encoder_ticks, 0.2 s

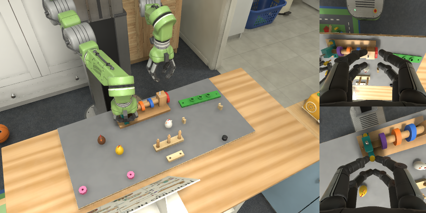R joints -10 12 53 32 69 -148 -3, 509 -86 95, -30 9 -95, 26 97 1, 10, tips 18 -13 146, 18 12 146, -18 6 145, -18 -6 145. L joints -15 -36 88 62 63 -152 -11, 420 108 169, 0 0 -100, -2 100 0, 25, tips 18 21 147, 18 -20 147, -18 -21 146, -18 21 147. Torso joints 753. Base. Camera 1131 -249 869, -59 30 -75, 43 90 2
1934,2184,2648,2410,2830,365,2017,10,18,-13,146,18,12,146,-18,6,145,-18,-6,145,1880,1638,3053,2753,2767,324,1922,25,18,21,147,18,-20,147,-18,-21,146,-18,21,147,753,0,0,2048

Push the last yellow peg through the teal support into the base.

1928,2188,2598,2431,2784,409,1941,0,18,-7,144,18,3,142,-18,-1,142,-18,1,142,1880,1639,3049,2755,2766,326,1920,25,18,21,147,18,-20,147,-18,-21,146,-18,20,147,754,0,0,2048
